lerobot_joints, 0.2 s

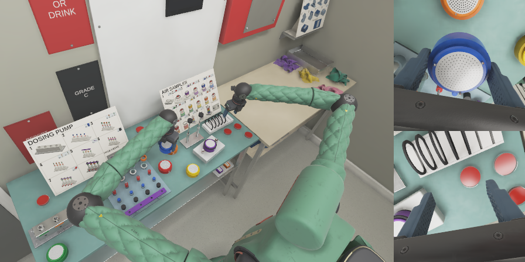R joints 123 70 -123 116 -91 77 55, 704 -443 170, 19 -4 -98, -20 -98 0, 70. L joints 87 27 -84 102 87 -94 6, 747 -15 129, 0 0 -100, -93 -37 0, 75. Torso joints 630. Base. Camera 130 460 1152, 44 -49 -75, -64 -76 12
{"right_j1.pos": 122.9, "right_j2.pos": 69.8, "right_j3.pos": -122.9, "right_j4.pos": 115.8, "right_j5.pos": -90.5, "right_j6.pos": 77.3, "right_j7.pos": 55.4, "right_grip.pos": 63, "left_j1.pos": 86.7, "left_j2.pos": 27.3, "left_j3.pos": -84.4, "left_j4.pos": 102.0, "left_j5.pos": 87.4, "left_j6.pos": -94.3, "left_j7.pos": 6.0, "left_grip.pos": 68, "t1.pos": 629.9, "forward.pos": 0.0, "left.pos": 0.0, "turn_left.pos": 0.0}

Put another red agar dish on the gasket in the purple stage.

{"right_j1.pos": 120.2, "right_j2.pos": 69.1, "right_j3.pos": -124.7, "right_j4.pos": 112.6, "right_j5.pos": -87.4, "right_j6.pos": 76.0, "right_j7.pos": 44.6, "right_grip.pos": 63, "left_j1.pos": 86.8, "left_j2.pos": 27.3, "left_j3.pos": -84.3, "left_j4.pos": 102.0, "left_j5.pos": 87.5, "left_j6.pos": -94.4, "left_j7.pos": 6.0, "left_grip.pos": 62, "t1.pos": 629.2, "forward.pos": 0.0, "left.pos": 0.0, "turn_left.pos": 0.0}
